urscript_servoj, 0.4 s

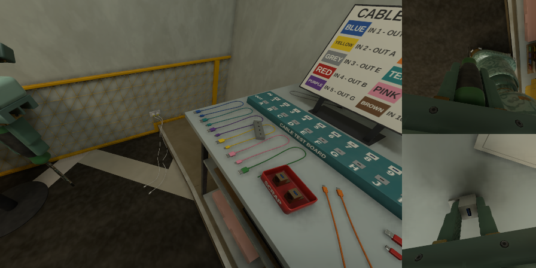R joints 46 120 -61 99 -88 75 -6, 292 -635 24, -1 0 -100, -55 -84 1, 23. L joints 161 71 -117 125 164 -127 97, 382 321 190, 0 0 -100, -2 -100 0, 29. Torso joints 203. Base. Camera 212 4 391, 74 4 -68, 5 -100 0
servoj([0.8115, 2.0929, -1.0565, 1.7346, -1.5352, 1.3134, -0.1110]) # right
rq_move(201) # right
servoj([2.8058, 1.2408, -2.0487, 2.1888, 2.8580, -2.2170, 1.6932]) # left
rq_move(189) # left
set_torso([0.203])
set_base([0.000, 0.000, 0.0000])

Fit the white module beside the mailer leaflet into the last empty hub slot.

servoj([0.8087, 2.1069, -1.0408, 1.7346, -1.5287, 1.3325, -0.1240]) # right
rq_move(255) # right
servoj([2.8063, 1.2411, -2.0488, 2.1885, 2.8588, -2.2178, 1.6934]) # left
rq_move(211) # left
set_base([0.000, 0.000, 0.0004])
